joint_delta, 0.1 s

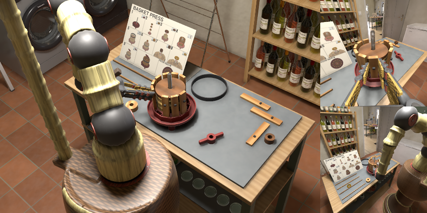R joints -53 35 34 103 -75 65 -8, 467 179 180, 59 -66 -46, -74 -67 0, 29. Torso joints 408. Base. Camera -533 -540 1315, 59 39 -71, 49 -87 -7

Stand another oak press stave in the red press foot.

R500501499499501501497515 B500500500
